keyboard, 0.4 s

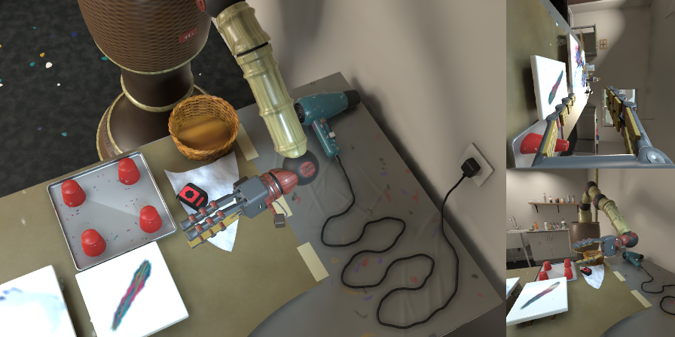R -63 1150 491, -83 12 -55, -10 -99 -6, 66. Base. Camera 1370, 5 87 49, 100 -5 0

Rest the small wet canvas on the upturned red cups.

> a9 f96 s8
